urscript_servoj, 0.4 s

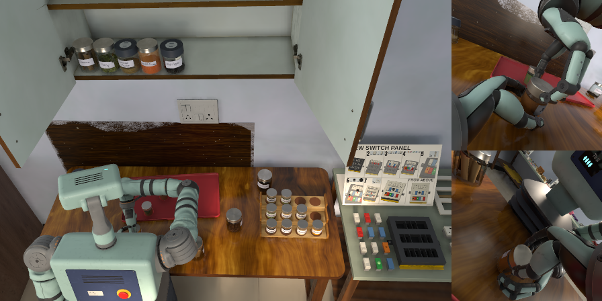R joints 88 20 -78 89 149 -112 -66, 345 30 795, 0 0 -100, -99 -14 0, 39, tips 12 11 104, 17 63 105, 3 63 105. L joints -21 2 -21 126 52 -36 34, 346 34 748, 24 -91 -34, -97 -26 0, 51, tips 13 -8 105, 18 -72 106, 4 -71 106. Torso joints 167. Base. Camera -562 -459 2267, 68 5 -73, 3 -100 -4
servoj([1.5327, 0.3560, -1.3585, 1.5546, 2.5988, -1.9613, -1.1548]) # right
rq_move(132) # right
set_thumb([0.012, 0.011, 0.104]) # right
set_index([0.017, 0.063, 0.105]) # right
set_middle([0.003, 0.063, 0.105]) # right
servoj([-0.3712, 0.0329, -0.3642, 2.2063, 0.9034, -0.6228, 0.5963]) # left
rq_move(94) # left
set_thumb([0.013, -0.008, 0.105]) # left
set_index([0.018, -0.072, 0.106]) # left
set_middle([0.004, -0.071, 0.106]) # left
set_torso([0.167])
set_base([0.000, 0.000, 0.0000])

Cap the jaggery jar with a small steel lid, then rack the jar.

servoj([1.5143, 0.3331, -1.3728, 1.5270, 2.5741, -1.9723, -1.1792]) # right
rq_move(178) # right
set_thumb([0.014, 0.040, 0.098]) # right
set_index([0.017, 0.046, 0.100]) # right
set_middle([0.003, 0.053, 0.102]) # right
servoj([-0.3703, 0.0340, -0.3641, 2.2054, 0.9048, -0.6219, 0.5961]) # left
rq_move(172) # left
set_thumb([0.013, -0.025, 0.103]) # left
set_index([0.017, -0.058, 0.105]) # left
set_middle([0.004, -0.060, 0.104]) # left
set_base([0.000, 0.000, -0.0002])
